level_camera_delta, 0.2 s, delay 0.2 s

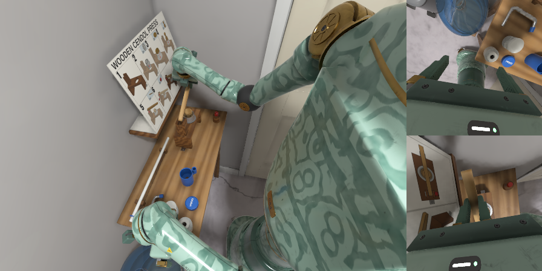R -98 549 754, -2 89 46, 98 11 -18, 18. L -127 642 105, 0 100 0, 7 0 100, 110. Base. Camera 1620, -4 78 62, 100 5 0

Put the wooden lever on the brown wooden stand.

R501509499499503494482 L500500500 B500500500
